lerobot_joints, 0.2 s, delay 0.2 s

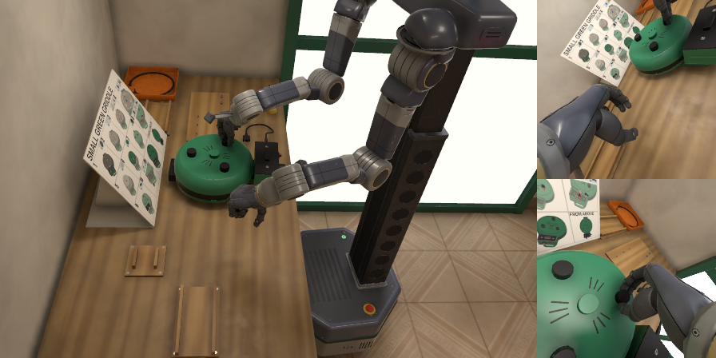R joints -44 27 16 68 -44 -102 99, 469 -87 120, 0 0 -100, 25 -97 0, 19, tips 12 30 124, 24 64 125, 6 64 125, -10 43 56, -22 42 50. L joints 23 15 5 91 34 -93 -67, 456 279 163, 0 0 -100, -72 70 0, 41, tips 15 -19 125, 24 -74 125, 6 -75 125, -10 -40 66, -21 -39 59. Torso joints 742. Base. Camera 612 1087 1092, -17 -70 -69, -98 17 8
{"right_j1.pos": -44.0, "right_j2.pos": 27.3, "right_j3.pos": 16.2, "right_j4.pos": 67.6, "right_j5.pos": -44.1, "right_j6.pos": -102.1, "right_j7.pos": 99.3, "right_grip.pos": 20, "right_thumb_x.pos": 11.5, "right_thumb_y.pos": 29.5, "right_thumb_z.pos": 123.8, "right_index_x.pos": 24.2, "right_index_y.pos": 64.1, "right_index_z.pos": 124.7, "right_middle_x.pos": 6.1, "right_middle_y.pos": 63.7, "right_middle_z.pos": 124.9, "right_ring_x.pos": -10.3, "right_ring_y.pos": 42.9, "right_ring_z.pos": 55.7, "right_little_x.pos": -22.0, "right_little_y.pos": 42.1, "right_little_z.pos": 50.5, "left_j1.pos": 23.4, "left_j2.pos": 15.0, "left_j3.pos": 5.1, "left_j4.pos": 91.5, "left_j5.pos": 33.8, "left_j6.pos": -92.9, "left_j7.pos": -66.8, "left_grip.pos": 42, "left_thumb_x.pos": 15.0, "left_thumb_y.pos": -18.8, "left_thumb_z.pos": 124.5, "left_index_x.pos": 23.8, "left_index_y.pos": -74.4, "left_index_z.pos": 125.1, "left_middle_x.pos": 6.5, "left_middle_y.pos": -74.8, "left_middle_z.pos": 125.4, "left_ring_x.pos": -9.8, "left_ring_y.pos": -40.3, "left_ring_z.pos": 66.1, "left_little_x.pos": -21.5, "left_little_y.pos": -38.9, "left_little_z.pos": 59.4, "t1.pos": 742.2, "forward.pos": 0.0, "left.pos": 0.0, "turn_left.pos": 0.0}

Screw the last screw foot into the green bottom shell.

{"right_j1.pos": -42.9, "right_j2.pos": 34.2, "right_j3.pos": 20.1, "right_j4.pos": 58.5, "right_j5.pos": -44.5, "right_j6.pos": -108.0, "right_j7.pos": 113.6, "right_grip.pos": 5, "right_thumb_x.pos": 21.1, "right_thumb_y.pos": 39.3, "right_thumb_z.pos": 122.0, "right_index_x.pos": 22.9, "right_index_y.pos": 59.0, "right_index_z.pos": 123.2, "right_middle_x.pos": 6.3, "right_middle_y.pos": 58.4, "right_middle_z.pos": 122.8, "right_ring_x.pos": -10.4, "right_ring_y.pos": 43.1, "right_ring_z.pos": 55.6, "right_little_x.pos": -21.6, "right_little_y.pos": 42.1, "right_little_z.pos": 50.3, "left_j1.pos": 23.4, "left_j2.pos": 14.9, "left_j3.pos": 5.1, "left_j4.pos": 91.6, "left_j5.pos": 33.8, "left_j6.pos": -92.9, "left_j7.pos": -66.8, "left_grip.pos": 43, "left_thumb_x.pos": 15.1, "left_thumb_y.pos": -19.2, "left_thumb_z.pos": 124.1, "left_index_x.pos": 23.8, "left_index_y.pos": -74.6, "left_index_z.pos": 125.2, "left_middle_x.pos": 6.4, "left_middle_y.pos": -74.4, "left_middle_z.pos": 126.2, "left_ring_x.pos": -9.9, "left_ring_y.pos": -40.4, "left_ring_z.pos": 66.0, "left_little_x.pos": -21.2, "left_little_y.pos": -38.8, "left_little_z.pos": 59.8, "t1.pos": 742.3, "forward.pos": 0.0, "left.pos": 0.0, "turn_left.pos": 0.0}
